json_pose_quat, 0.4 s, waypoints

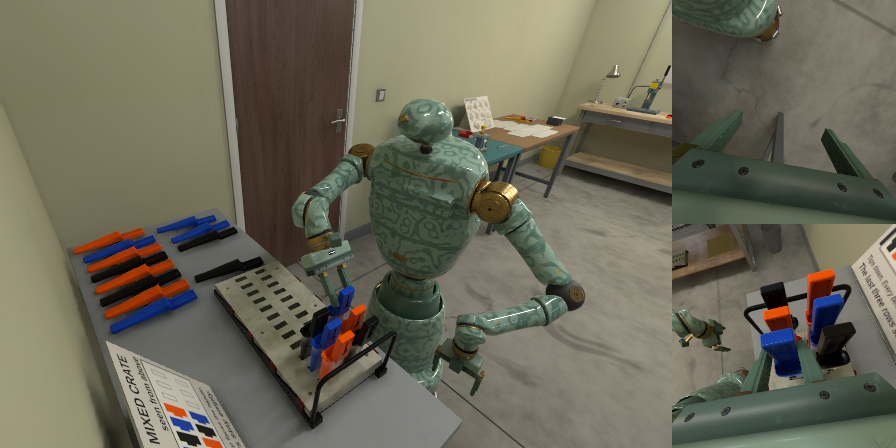R 619 91 984, 12 60 -79, 98 -18 0, 35. L 339 326 627, 0 0 -100, 0 100 0, 110. Base. Camera 1102 440 1515, -68 -54 -49, -64 76 6
{"right": {"position": [0.619, 0.091, 0.984], "rotation": [0.206, -0.727, -0.605, -0.251], "gripper": 0.035}, "left": {"position": [0.339, 0.326, 0.627], "rotation": [0.000, 0.001, -1.000, -0.001], "gripper": 0.110}, "base": [0.000, 0.000, 0.000]}

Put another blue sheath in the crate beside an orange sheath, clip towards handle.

{"right": {"position": [0.618, 0.088, 0.958], "gripper": 0.030}}
